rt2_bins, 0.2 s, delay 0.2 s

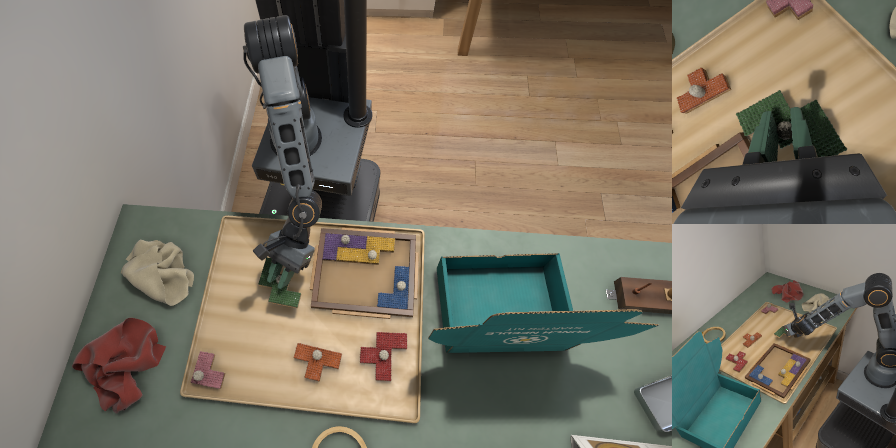R 527 107 83, 70 -23 -68, -32 -95 -1, 19. Base. Camera 806 371 1066, -41 -15 -90, -23 97 -6

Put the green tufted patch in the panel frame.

0 120 145 135 129 127 157 254 128 128 128
